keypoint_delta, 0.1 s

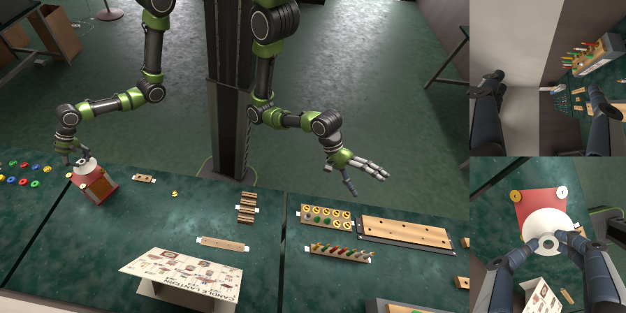R -660 903 606, 0 100 0, 53 0 85, 23, tips 0 -21 145, 12 19 146, -12 20 146. L 439 665 372, 60 14 -79, -8 99 12, 126, tips 0 75 145, 12 -74 147, -12 -74 147. Base. Camera 1176, 2 81 58, 100 -3 0

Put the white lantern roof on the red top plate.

R474514499508501513492501488t500508498i500494498m500492497 L499500499 B500500500
